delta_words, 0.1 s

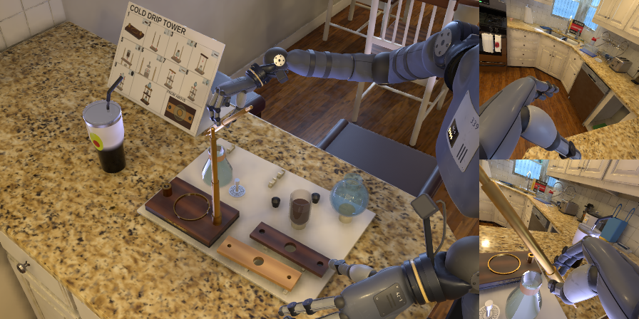R -48 931 1134, -30 85 -44, -90 -41 -18, 13, tips 16 32 124, 24 60 125, 6 60 125, -10 42 56, -22 42 51. L 104 672 438, -63 59 51, 66 5 75, 96, tips 15 12 123, 21 -106 124, 4 -106 125, -13 -107 122, -28 -104 102. Base. Camera 1110, 0 69 73, 100 0 0

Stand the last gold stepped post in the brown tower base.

R left 34 up 21 near 10 tipnear 7 cw 4 tipright 5 close 13t500519494i499491496m500492496r500500500l500500500 L right 1 B500500500
